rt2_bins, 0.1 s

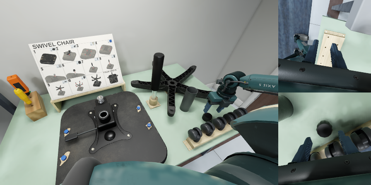R 313 -546 84, 0 1 -100, -34 -94 -1, 63. L 198 473 161, 0 0 -100, 100 0 0, 30. Base. Head -22 44. Camera 106 -32 588, 67 -28 -69, -38 -92 0

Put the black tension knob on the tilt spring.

0 128 128 127 128 128 128 110 128 128 128 128 128 128 186 128 128 128 128 128
